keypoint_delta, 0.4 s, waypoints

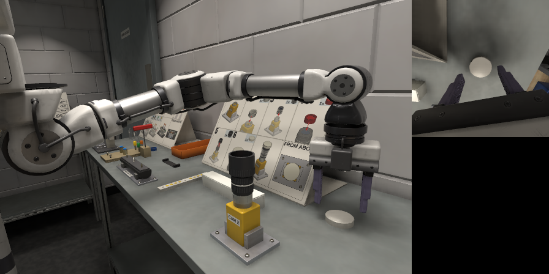R 250 242 446, 0 100 0, 84 0 -54, 67. Base. Camera 289, -1 22 98, 100 6 0

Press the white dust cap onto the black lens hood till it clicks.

R501510501500500500500499500 B500500500
